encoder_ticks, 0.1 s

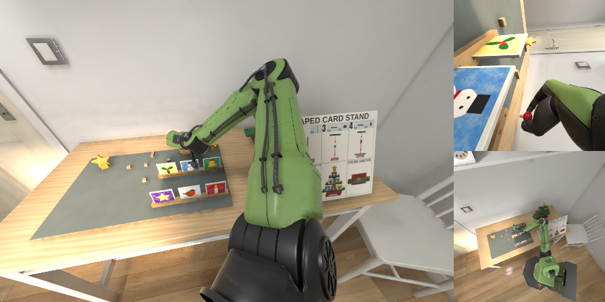R joints -33 118 116 -46 68, 554 -463 76, 42 -69 -59, 90 42 15, 7, tips 15 31 124, 16 63 125, 7 45 64, -10 42 58. Torso joints 493. Base. Head -60 39. Camera 92 -75 480, 39 -68 -63, -87 -49 0
1668,3395,3372,1523,2826,7,15,31,124,16,63,125,7,45,64,-10,42,58,493,0,0,2048,1362,2489

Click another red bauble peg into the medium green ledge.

1647,3395,3349,1571,2831,0,16,38,122,16,57,124,7,45,64,-10,41,58,493,0,0,2048,1363,2489
